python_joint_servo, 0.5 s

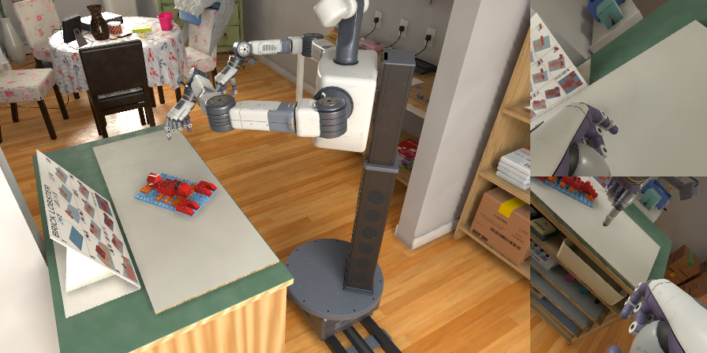R joints 76 66 -76 98 98 -57 -22, 562 -288 126, 0 0 -100, 64 77 0, 21, tips 17 22 107, 17 72 108, 6 44 74, -10 40 66, -21 39 60. L joints 84 -1 -87 58 49 -104 110, 661 13 104, 0 1 -100, -56 -83 -1, 52, tips 15 -1 124, 15 -93 125, 6 -44 75, -10 -40 66, -22 -39 60. Torso joints 662. Base. Camera 4 1286 888, 19 -79 -58, -97 -23 -1
right.servo_j([1.331, 1.149, -1.324, 1.714, 1.710, -1.000, -0.388])
right.gripper.move(0.021)
right.move_thumb(0.017, 0.022, 0.107)
right.move_index(0.017, 0.072, 0.108)
right.move_middle(0.006, 0.044, 0.074)
right.move_ring(-0.010, 0.040, 0.066)
right.move_little(-0.021, 0.039, 0.060)
left.servo_j([1.461, -0.019, -1.523, 1.007, 0.851, -1.814, 1.926])
left.gripper.move(0.052)
left.move_thumb(0.015, -0.001, 0.124)
left.move_index(0.015, -0.093, 0.125)
left.move_middle(0.006, -0.044, 0.075)
left.move_ring(-0.010, -0.040, 0.066)
left.move_little(-0.022, -0.039, 0.060)
torso.move(0.662)
base.move(0.000, 0.000, 0.000)

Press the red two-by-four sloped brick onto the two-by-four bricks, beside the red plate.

right.servo_j([1.331, 1.148, -1.324, 1.713, 1.711, -1.003, -0.389])
right.move_thumb(0.017, 0.021, 0.107)
right.move_index(0.016, 0.072, 0.107)
right.move_ring(-0.010, 0.040, 0.065)
left.servo_j([1.461, -0.018, -1.523, 1.010, 0.850, -1.814, 1.928])
left.move_thumb(0.015, -0.001, 0.125)
left.move_index(0.015, -0.092, 0.126)
left.move_middle(0.006, -0.044, 0.074)
left.move_little(-0.021, -0.039, 0.059)
base.move(0.000, 0.000, -0.049)
